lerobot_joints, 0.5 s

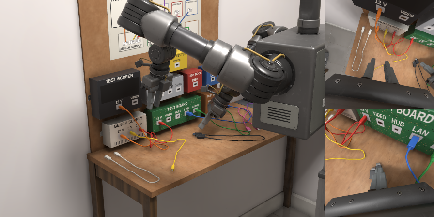R joints 86 33 -115 118 -38 -39 -56, 517 -123 43, 47 32 -82, 56 -83 0, 0. L joints 118 22 -117 113 -63 3 -6, 538 158 216, 26 -3 -97, -9 -100 0, 26. Torso joints 727. Base. Camera -486 1358 780, 59 -73 -35, -78 -63 -2
{"right_j1.pos": 85.8, "right_j2.pos": 32.8, "right_j3.pos": -115.2, "right_j4.pos": 118.2, "right_j5.pos": -37.6, "right_j6.pos": -39.2, "right_j7.pos": -55.5, "right_grip.pos": 0, "left_j1.pos": 118.5, "left_j2.pos": 21.7, "left_j3.pos": -117.2, "left_j4.pos": 112.6, "left_j5.pos": -63.5, "left_j6.pos": 3.5, "left_j7.pos": -6.5, "left_grip.pos": 23, "t1.pos": 727.3, "forward.pos": 0.0, "left.pos": 0.0, "turn_left.pos": 0.0}

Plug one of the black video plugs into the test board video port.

{"right_j1.pos": 83.3, "right_j2.pos": 32.2, "right_j3.pos": -114.9, "right_j4.pos": 112.2, "right_j5.pos": -34.3, "right_j6.pos": -37.2, "right_j7.pos": -60.1, "right_grip.pos": 0, "left_j1.pos": 118.4, "left_j2.pos": 21.6, "left_j3.pos": -117.2, "left_j4.pos": 112.2, "left_j5.pos": -63.5, "left_j6.pos": 3.6, "left_j7.pos": -6.7, "left_grip.pos": 23, "t1.pos": 727.2, "forward.pos": 0.0, "left.pos": 0.0, "turn_left.pos": 0.0}
